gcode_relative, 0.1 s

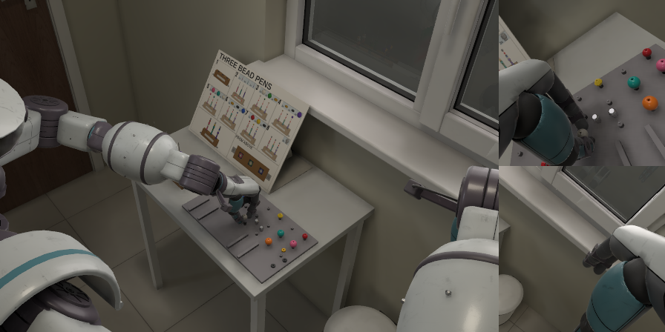R 594 -582 1175, -1 0 -100, 100 0 -1, 119, tips 21 -14 152, 30 130 154, 6 130 155. L 719 -14 766, 4 0 -100, -99 16 -4, 1, tips 21 -43 153, 25 -73 155, 9 -54 82. Base. Camera -16 -640 1823, 57 47 -67, 64 -77 0

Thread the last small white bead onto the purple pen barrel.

T2 G91 G1 X1.1 Y12.7 Z11.6 A0.0 B0.0 C-0.3 S0.0
